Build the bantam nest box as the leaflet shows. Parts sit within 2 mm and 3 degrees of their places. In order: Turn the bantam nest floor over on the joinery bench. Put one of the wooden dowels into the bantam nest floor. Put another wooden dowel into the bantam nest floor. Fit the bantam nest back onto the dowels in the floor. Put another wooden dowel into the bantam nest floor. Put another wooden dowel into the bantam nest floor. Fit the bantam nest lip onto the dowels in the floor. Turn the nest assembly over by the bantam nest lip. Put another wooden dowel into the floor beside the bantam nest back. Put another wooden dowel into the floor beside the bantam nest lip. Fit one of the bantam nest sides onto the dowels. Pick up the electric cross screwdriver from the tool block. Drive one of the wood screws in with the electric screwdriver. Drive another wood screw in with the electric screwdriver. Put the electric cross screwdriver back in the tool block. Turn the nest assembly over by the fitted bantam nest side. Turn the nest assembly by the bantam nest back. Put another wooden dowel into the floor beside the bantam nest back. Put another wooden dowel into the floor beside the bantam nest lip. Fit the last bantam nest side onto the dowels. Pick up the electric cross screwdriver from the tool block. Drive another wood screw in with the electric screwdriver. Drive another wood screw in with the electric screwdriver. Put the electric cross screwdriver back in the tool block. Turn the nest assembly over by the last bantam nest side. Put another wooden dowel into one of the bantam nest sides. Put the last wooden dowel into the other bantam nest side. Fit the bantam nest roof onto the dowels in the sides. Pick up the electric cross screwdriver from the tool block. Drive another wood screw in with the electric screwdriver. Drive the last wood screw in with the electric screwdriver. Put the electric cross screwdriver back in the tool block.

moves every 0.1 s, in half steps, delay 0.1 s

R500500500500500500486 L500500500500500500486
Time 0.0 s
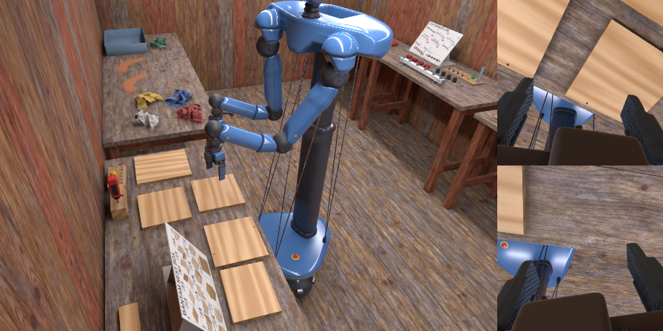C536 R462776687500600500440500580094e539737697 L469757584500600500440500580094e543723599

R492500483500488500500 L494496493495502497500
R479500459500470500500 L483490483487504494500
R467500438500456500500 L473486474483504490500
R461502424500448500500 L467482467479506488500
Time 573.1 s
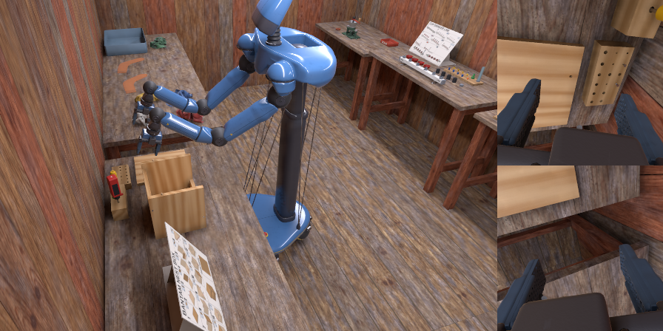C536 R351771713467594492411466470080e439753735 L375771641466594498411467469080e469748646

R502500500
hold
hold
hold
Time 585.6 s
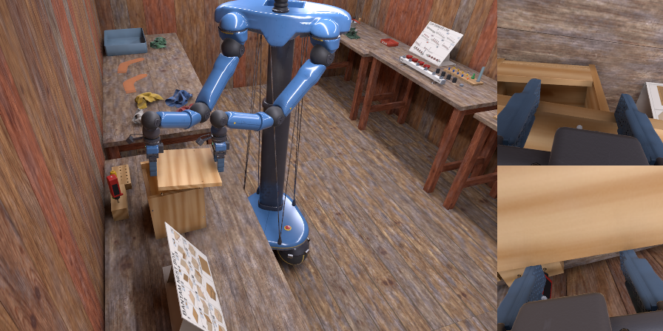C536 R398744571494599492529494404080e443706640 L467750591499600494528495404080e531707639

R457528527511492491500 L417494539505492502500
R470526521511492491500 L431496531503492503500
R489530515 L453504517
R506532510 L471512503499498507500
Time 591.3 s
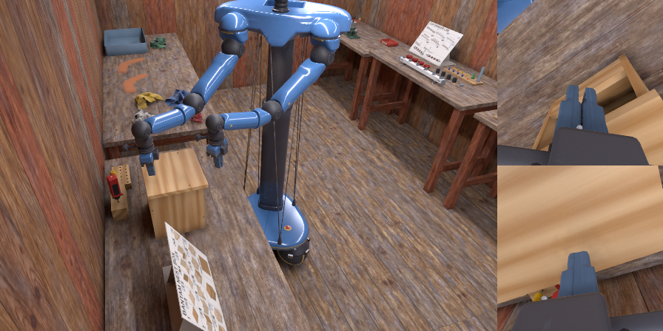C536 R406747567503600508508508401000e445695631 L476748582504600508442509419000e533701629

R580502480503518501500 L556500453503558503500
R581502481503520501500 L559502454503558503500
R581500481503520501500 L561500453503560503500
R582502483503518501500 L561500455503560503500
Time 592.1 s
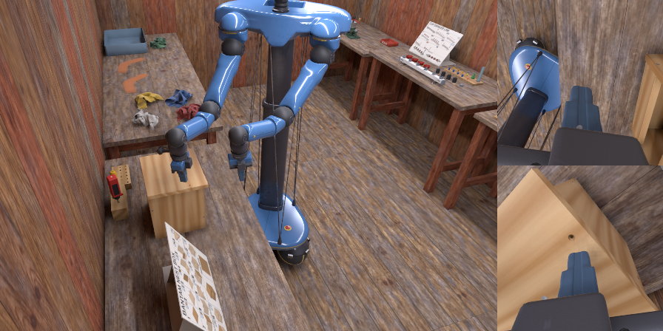C536 R440748558503599511481511402000e462702628 L500748563507599509401507491000e545703620

R583500485499520503500 L562500457502558506500
R582500488499518503500 L564500456502560504500
R582500489498518501500 L565500458502560504500
R584500489496518502500 L563500459500560506500
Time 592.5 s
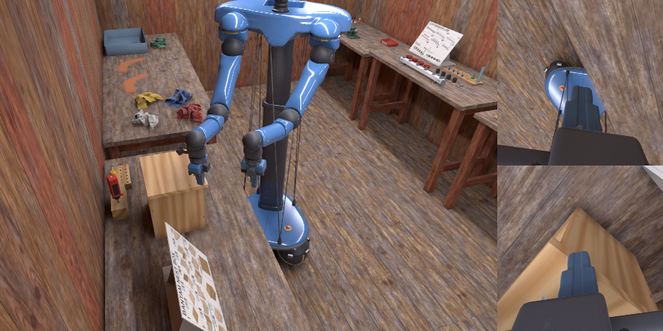C536 R460748555502600509465509407000e473705627 L516748551507599508409503541000e553703614

R582500488497518503500 L563500459500560506500
R578500489497518503500 L563500459500560504500
R574498491494516502500 L566500460500558504500
R567498494494514500500 L566498460500558504500
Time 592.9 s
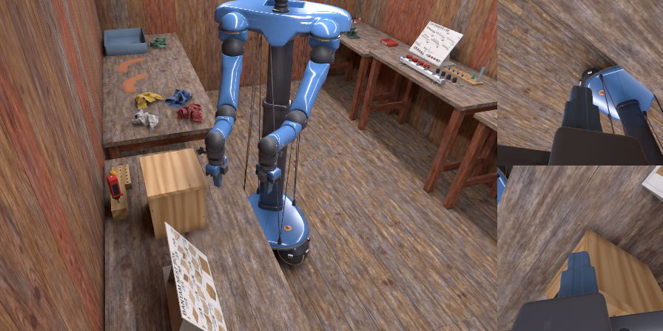C536 R476748552501600507453507412000e480705627 L529748543505600506432499573000e559702611

R559498495496514500500 L564498460498560505500
R552498496496512502500 L563498463498560505500
R546498496496510502500 L561498464498558505500
R536500498496508502500 L558498467498552505500
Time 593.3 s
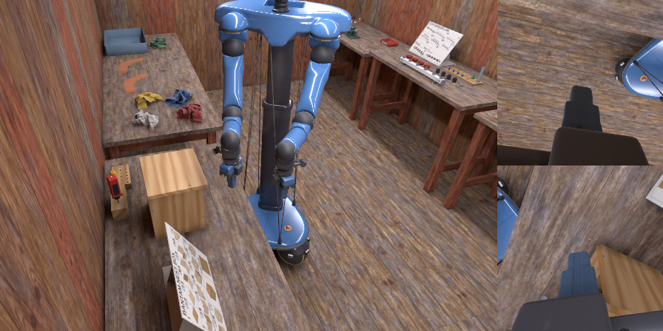C536 R491748551500600503443502418000e488707628 L545748533503600503476498597000e568701606

R528500499498506501500 L551498472497546503500
R525500498497506499500 L539498479497538503500
R521498498 L531498485496530502500
R511498500498502501500 L516498491498516501500
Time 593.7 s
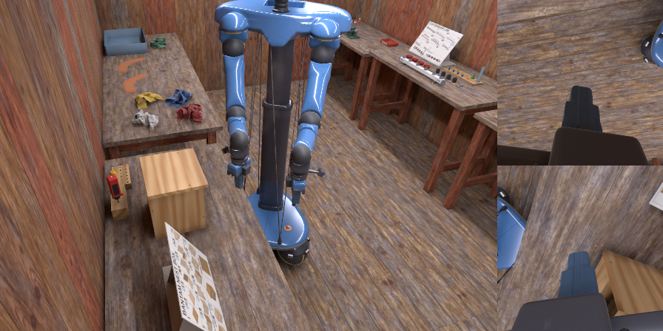C536 R497748550500600500439500421000e491707628 L555748528500600501509499600000e573700604

hold
R501500502
hold
hold
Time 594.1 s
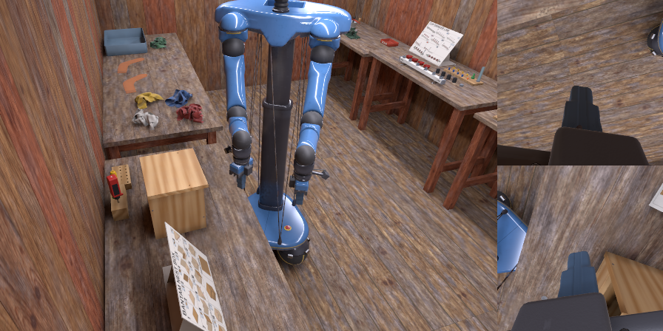C536 R498748550500600500439500421000e491707628 L557748527500600501514499599000e574699604

hold
R500500500
R497500499 L498500501
hold
hold
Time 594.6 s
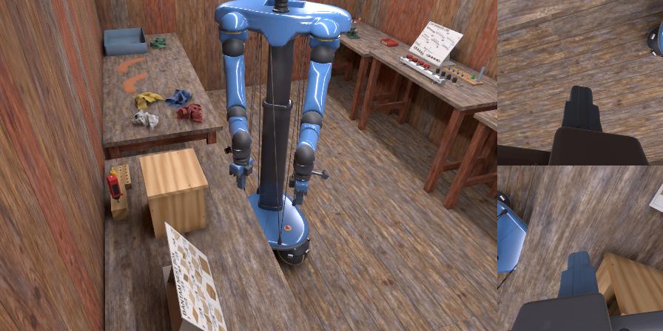C536 R498748550500600500439500421000e491707628 L556748527500600500513499599000e573699604

hold
B500500499
B501500494
B503501485
R500500500 B505503474
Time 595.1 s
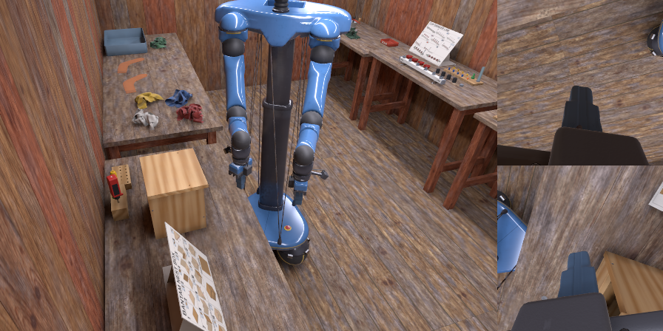C536 R496748551499600500438500422000e490707629 L554748526500600500515500599000e571699603

B506504463
B508504453
B510504445
B512505438
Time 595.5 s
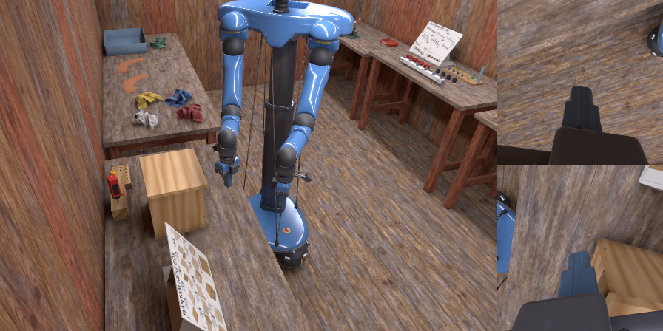C536 R481748553499600500430500429000e483707631 L536748523500600500525500597000e562699598

B512505432
B513505428
B513506425
B514506424
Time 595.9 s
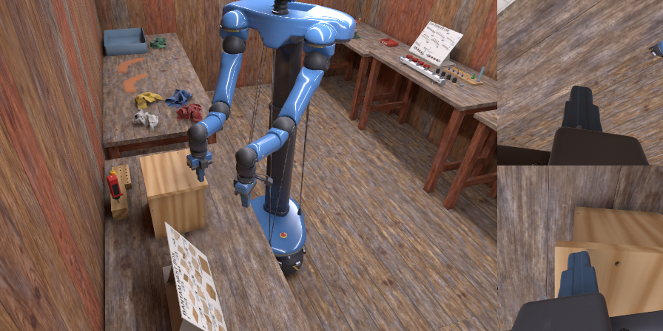C536 R447748565500600500415500447000e465707642 L493748523500600500547499588000e532699589

B514506424
B514505425
B513505428
B512505433
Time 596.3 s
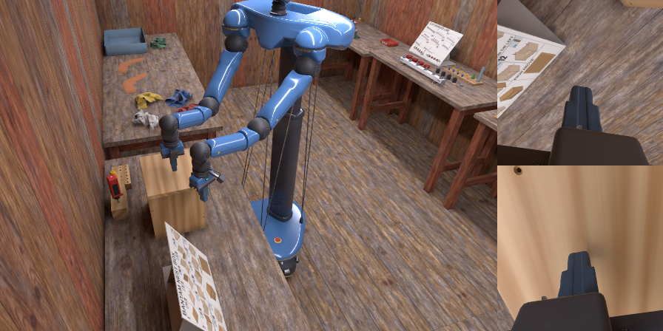C536 R416748585500600500405500468000e453707655 L452748533501600500566499575000e506699588

B510505439
B509504447
B508504456
B506503465
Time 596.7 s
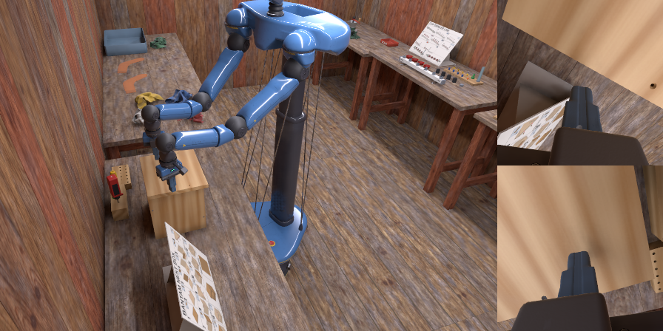C536 R397748604500600500401500486000e446707666 L422748547501600500579499562000e487699591

B504502475
B502501486
hold
hold
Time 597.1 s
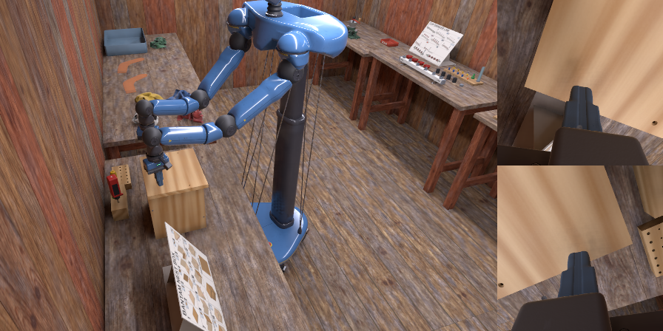C536 R391748612500600500400500492000e444707670 L412748554501600500582499557000e481699593

hold
hold
hold
hold
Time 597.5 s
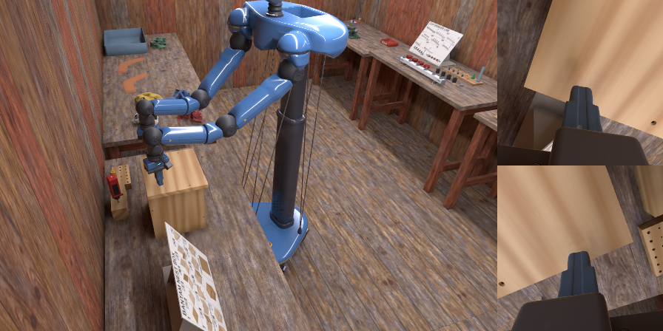C536 R391748612500600500400500492000e444707670 L413748554500600500582500557000e481699593

R503510497 L503508497
R507518492500498500500 L509516493499498502500
R506522494 L508522494
R503522499 L503524499500500500500
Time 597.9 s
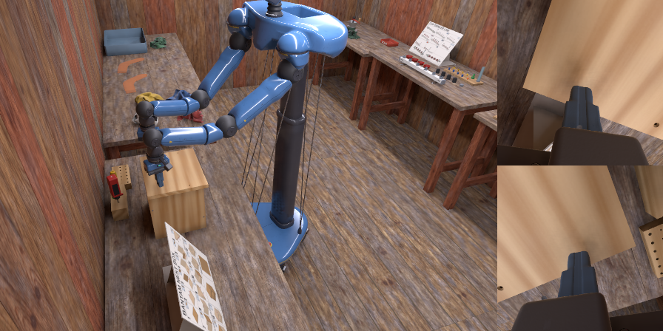C536 R392751611500600500400500491000e445707669 L414751553500600500582500557000e483701593

R500516500 L500516500
hold
hold
R501498503
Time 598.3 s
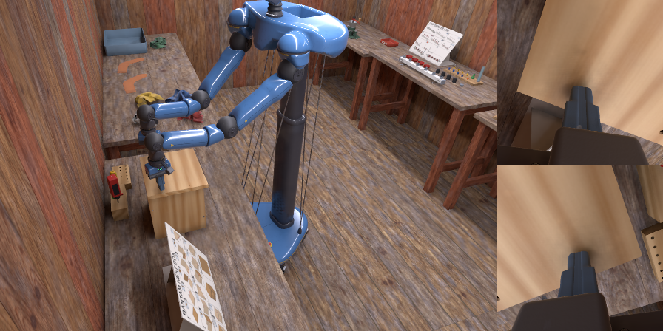C536 R392754611500600500400500491000e445707669 L414754552500600500582500557000e483701592

hold
hold
hold
hold
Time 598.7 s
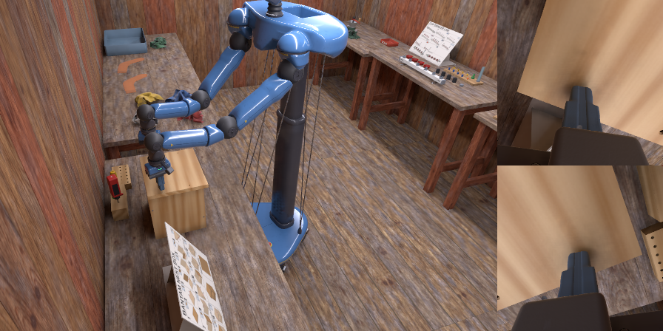C536 R392754611500600500400500491000e445708670 L414754552500600500582500557000e483701593

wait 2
R496498499 L499498497
R495500496 L496500494
R497508497 L497508497
R498518499 L500518500
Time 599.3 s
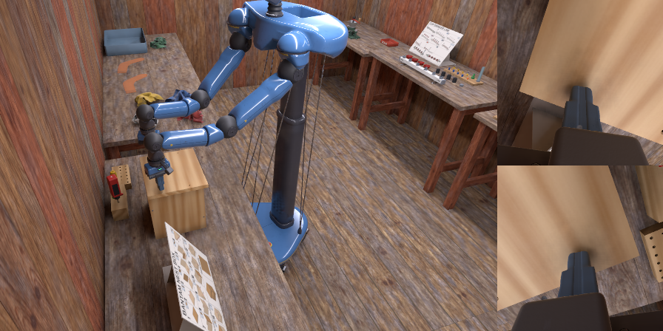C536 R391754611500600500400500491000e444707669 L413754552500600500582500557000e482699592

R500522500 L500522500
R502522501 L500522500
R500530500501500498500 L500530500
R500536500 L500536500
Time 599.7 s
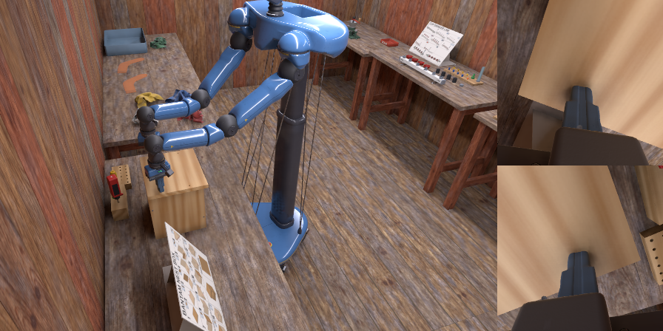C536 R391756610499600499400499491000e444706669 L413756552499600499582501557000e482699592

R500540500 L500538500
R500544500 L500544500
hold
hold
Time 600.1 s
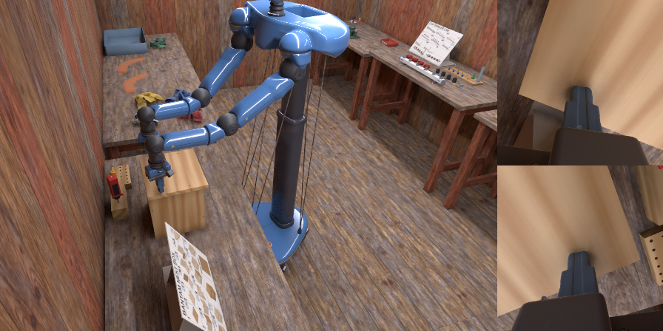C536 R391756610498600499400498491000e444705669 L413756552498600499582502557000e481698592

R500520500 L500518500
R500496500 L500494500
R502476501 L500474500
R502460501 L501458503
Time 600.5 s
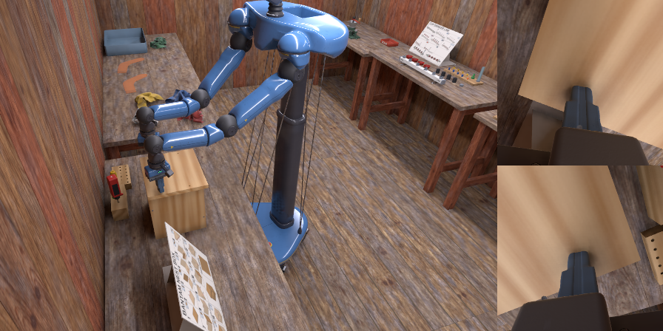C536 R391756610500600500400500491000e444707669 L413756552500600500582500557000e482699592

R505468504 L507466505
hold
L502498501
R498502499
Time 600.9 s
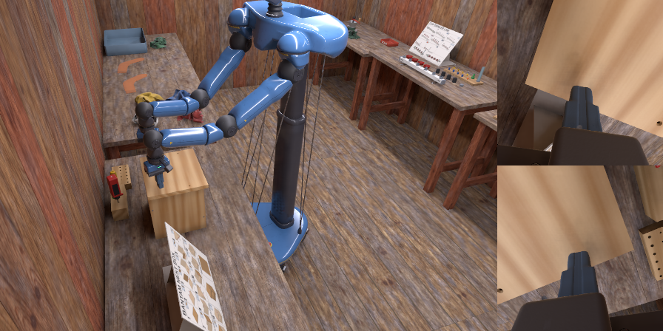C536 R391750611500600500400500491000e444706669 L414750552500600500582500557000e482699592

hold
hold
hold
B500501503
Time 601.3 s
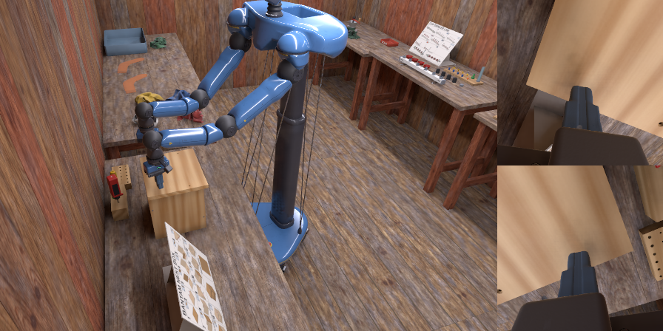C536 R391751610500600500400500491000e444706669 L413751551500600500582500557000e482699592

B501502512
B502505525
B504507538
B505510548
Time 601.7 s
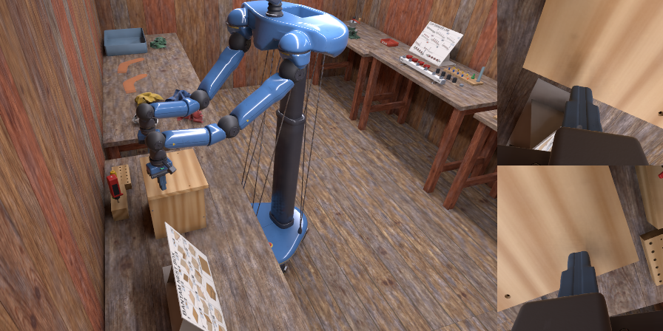C536 R395750602500600500401500486000e446706660 L420750545500600499579500561000e489699586

R503500493 B506512558
B506514565
B507514570
B507514573
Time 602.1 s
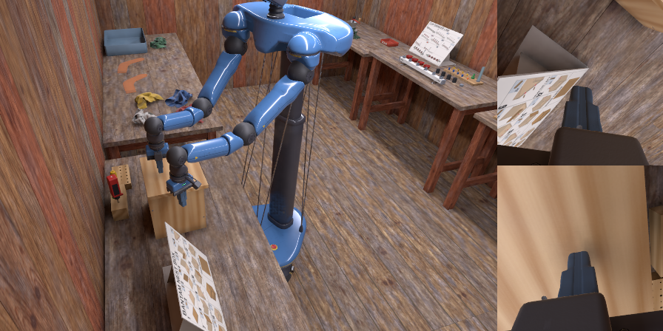C536 R415751570500600500405500468000e454706636 L450751518500600500566500575000e511699572

B506514574
B506514572
B506514568
B506513561
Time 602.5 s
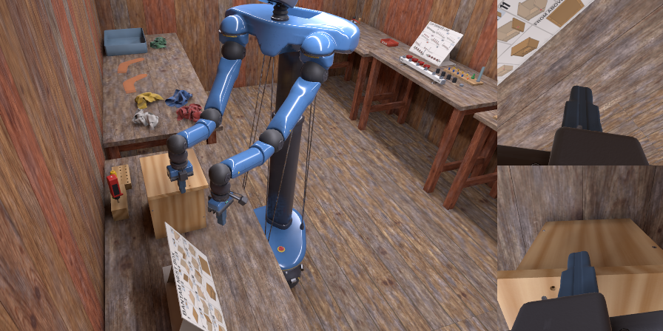C536 R445751538500600500415500448000e468706612 L492751496500600500548500588000e538699562

B505511552
B504508543
B503505531
B502503518
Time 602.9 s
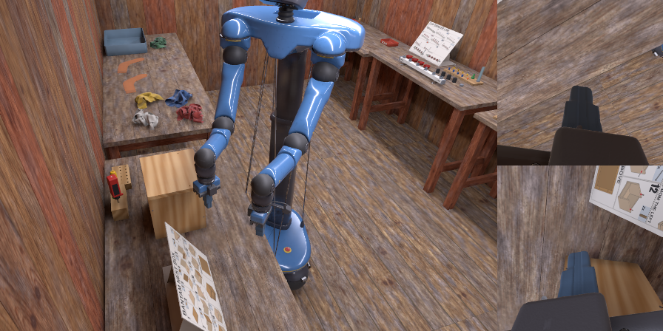C536 R471751521500600501424500435000e480706598 L523751486500600500534500594000e556699559

hold
hold
hold
hold
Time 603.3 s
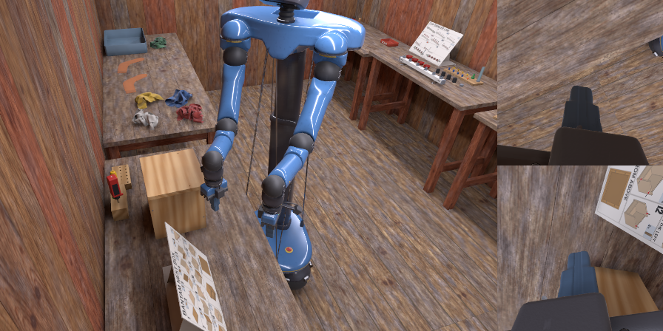C536 R473751519500600500425500434000e481706598 L526751485500600500532500595000e557699558

hold
hold
R501504502 L500504500
R498512501e500514500 L498512501e500514500
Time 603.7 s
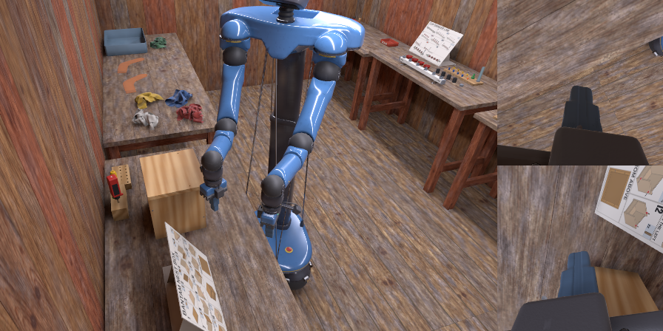C536 R473751519500600500425500434000e481706598 L526751485500600500532500595000e557699558

R498524501e499526498 L498524501e500530500
R500536500e500538500 L500536500e500540500
R502546499e500542500 L500546500e500542500
R502554499e501544502 L500554500e501544502
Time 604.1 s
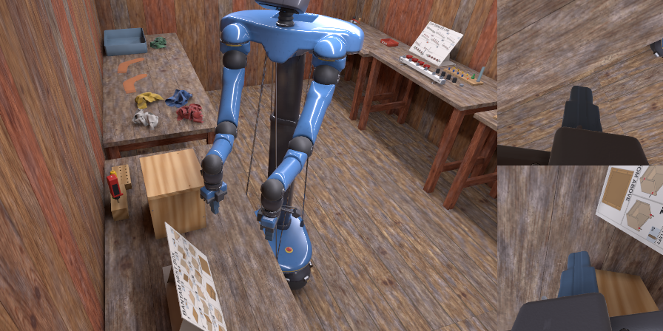C536 R473757519500600500425500434000e481714598 L526757485500600500532500595000e557707558

R500548500e500542500 L501548502e500542500
R498540501e500540500 L501540502e500540500
R498536501e500540500 L500536500e500538500
R501538502e500540500 L500540500e500540500
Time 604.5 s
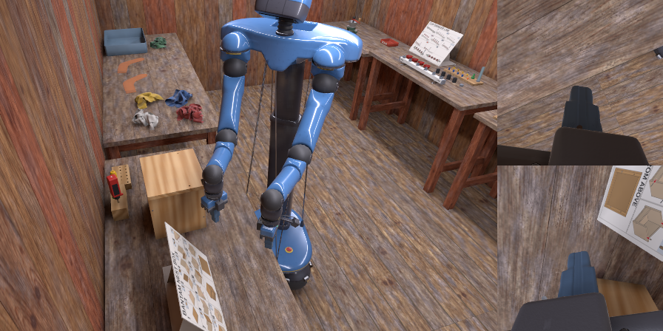C536 R473768519500600500425500434000e481723598 L526768485500600500532500595000e557716559

R501536502e500540500 L500536500e500540500
R500538500e500540500 L500536500e500540500
R500538500e500540500 L500538500e500540500
R500538500e500540500 L500538500e500540500
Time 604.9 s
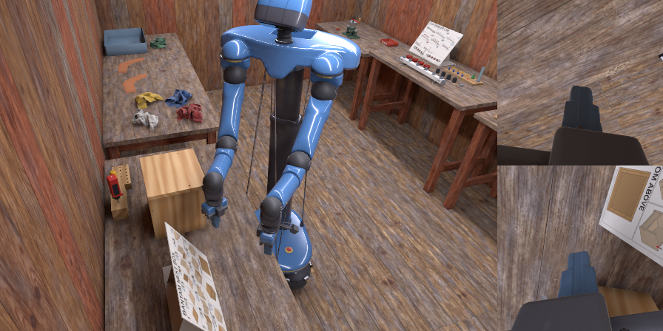C536 R473777519500600500425500434000e481732598 L526777485500600500532500595000e557725559

R500538500e500540500 L500538500e500540500
R500540500e500540500 L501542502e500542500
R500540500e500540500 L501540502e500542500
R501540502e500540500 L500538500e500540500
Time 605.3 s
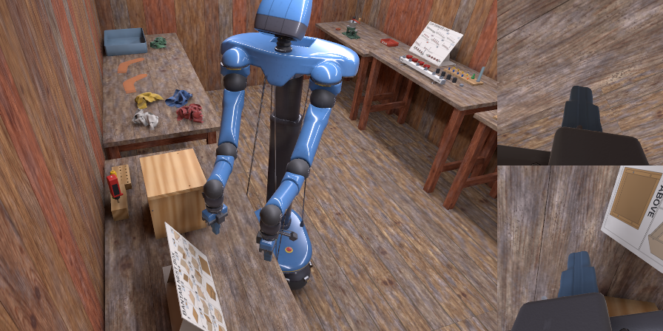C536 R473786519500600500425500434000e481741598 L526786485500600500532500595000e557734559

R501534502e500540500 L500534500e500538500
R500522500e501536497 L500524500e500536500
R500510500 L500510500
hold
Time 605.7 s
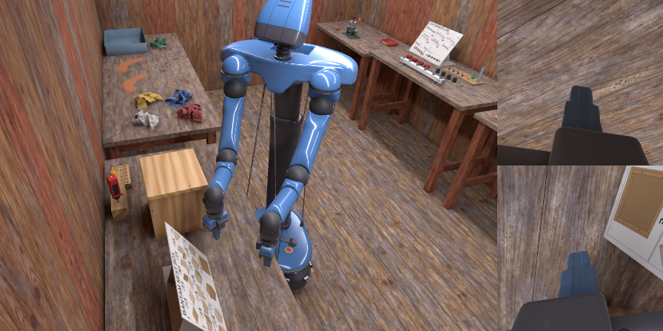C536 R473792519500600500425500434000e481747598 L526792485500600500532500595000e557740558

hold
hold
hold
R493480500508520504540
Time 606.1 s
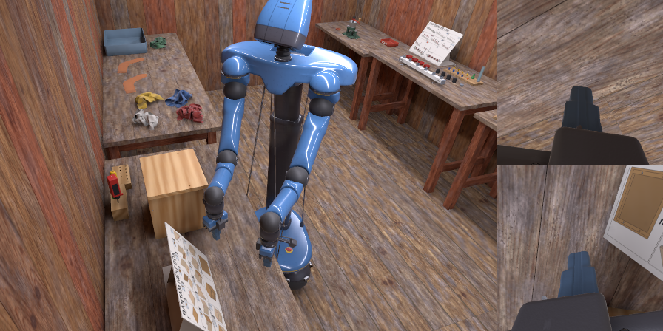C536 R473792519500600500425500434000e481748598 L526792485500600500532500595000e557741558

R486460500514542510540
R483448497514552514540
R481448496513556515540
R477446494511558517540
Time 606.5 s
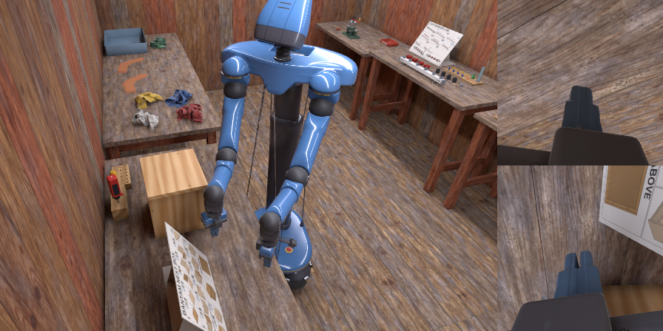C536 R471785519495599509411499455010e481740592 L526793485500600500532500595000e557741558

R471446496509560518540
R459440496505560518531
R446434495501558519500
R429426495496554519500
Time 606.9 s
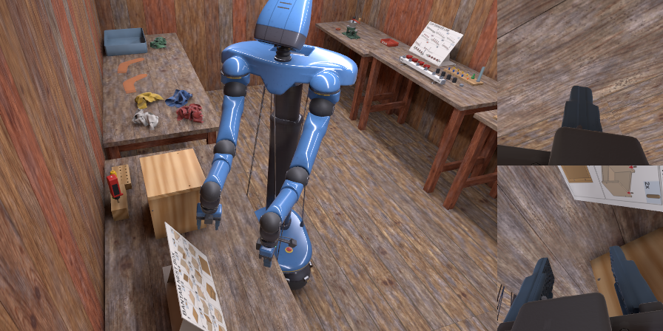C536 R462771518488597520401486505070e478720584 L526793485500600500532500595000e557741558

R412422499492552517500
R400426505492544513500
R390432511491538511500
R387442518490532507500
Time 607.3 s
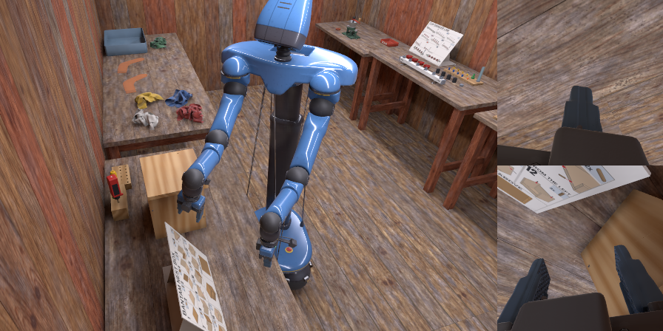C536 R442754518484596521412476541070e467708583 L526793485500600500532500595000e557741558

R385454526492526503500
R384472539494522499500
R386488550496518498500
R390504559497514495500
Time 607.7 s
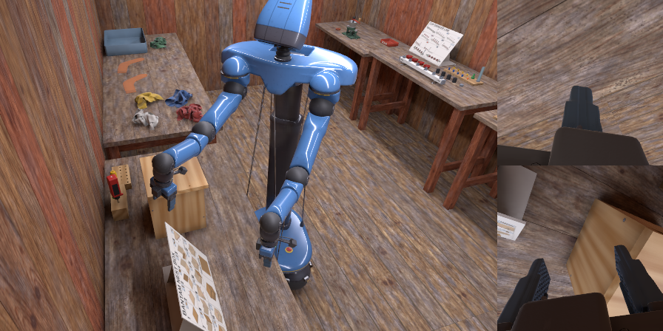C536 R416746525487597518422478559070e452703588 L526793485500600500532500595000e557741558

R395518566499512491500
R398526571498512489500
R399526572494510492500
R403526577494510494500
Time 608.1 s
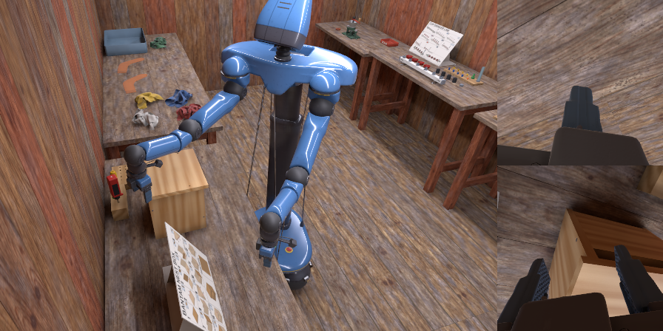C536 R395749537494598518427484566070e440706594 L526793485500600500532500595000e557741558

R407524580495512496500
R409522583493512497500
R414522587492510498500
R419522588490510499500
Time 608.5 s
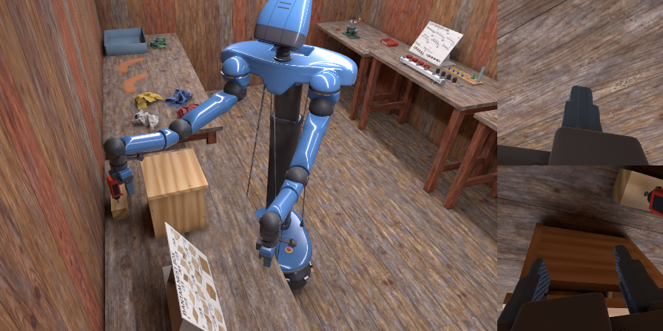C536 R372756558499599512433491574070e425715609 L526793485500600500532500595000e557741558

R424522587490510499500
R435518580490510499500
R448514569493508500500
R459512554494506502500 L501500502
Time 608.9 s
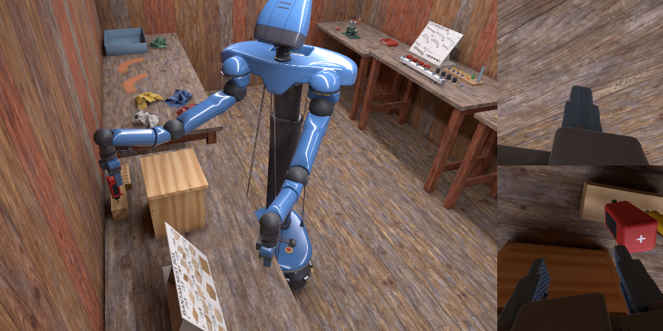C536 R356760576501600504439497579070e417721620 L526793485500600500532500595000e557741558

R469508540494504502500
R476508533496502501500
R482506527497502502500
R490502517498502501500
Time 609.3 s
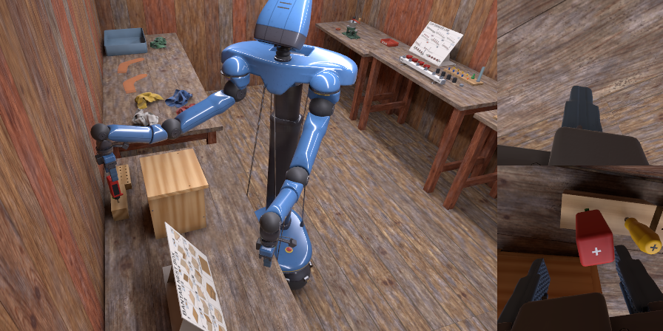C536 R349762585500600500441500581070e415724626 L526793485500600500532500595000e557741559

hold
hold
hold
hold
